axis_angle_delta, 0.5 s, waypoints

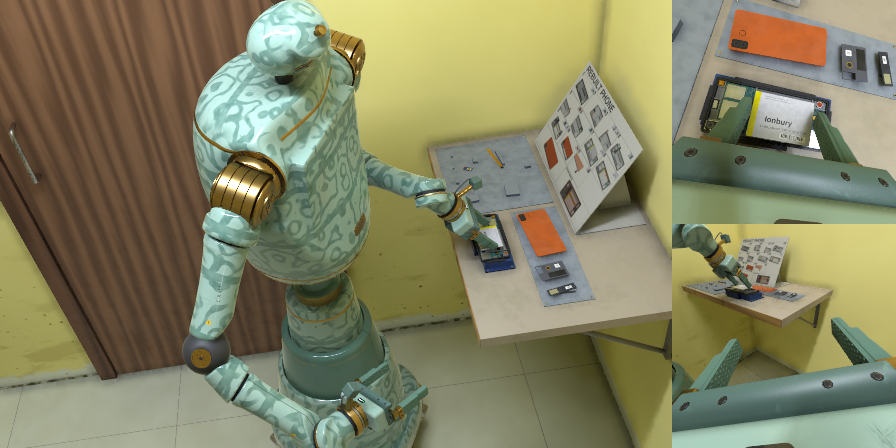R 323 -270 912, 46 88 -7, 87 -43 24, 110. L 376 229 879, 58 29 -76, 45 -89 0, 76. Base. Camera 741 -1170 2285, -36 64 -68, 92 37 -14

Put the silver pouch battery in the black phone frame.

right position: 0.0 0.0 0.0
left position: 0.0 0.0 -1.0; rotation: 0.56 -0.20 0.80 0.3; gripper: 7.4
base: 0.0 0.0 0.0
